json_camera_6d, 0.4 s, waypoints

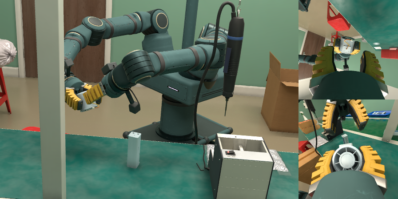R -186 6 1200, 67 49 -56, -72 23 -66, 51. L -141 -13 1142, -58 36 73, -71 22 -67, 61. Camera 615, 7 -92 -38
{"right": {"position": [-0.186, 0.006, 1.200], "rotation": [0.193, -0.844, -0.501, -0.719, 0.225, -0.657], "gripper": 0.051}, "left": {"position": [-0.141, -0.013, 1.142], "rotation": [0.402, 0.907, -0.128, -0.712, 0.221, -0.666], "gripper": 0.061}}

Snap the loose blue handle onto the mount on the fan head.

{"right": {"position": [-0.184, 0.006, 1.201], "rotation": [0.194, -0.844, -0.499, -0.713, 0.228, -0.663], "gripper": 0.041}, "left": {"position": [-0.141, -0.011, 1.142], "rotation": [0.317, 0.928, -0.197, -0.753, 0.119, -0.648], "gripper": 0.059}}
